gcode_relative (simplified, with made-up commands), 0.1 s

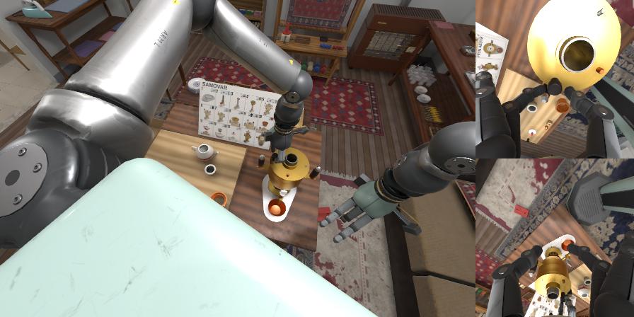R 423 -140 341, -1 0 -100, -94 35 1, 40, tips 0 -30 145, 23 103 129, 0 28 147, -23 102 129. L 515 147 269, -1 0 -100, -71 -70 0, 30, tips 0 25 145, 23 -97 134, 0 -23 146, -23 -98 133. Base. Head 35 58. Camera 109 36 873, 43 31 -85, 57 -82 0

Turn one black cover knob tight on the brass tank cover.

T1 G91 G1 X0.0 Y0.0 Z0.0 A0.0 B0.0 C0.0 S40.8
T2 G91 G1 X-0.1 Y-0.1 Z1.2 A0.0 B0.0 C10.7 S30.8
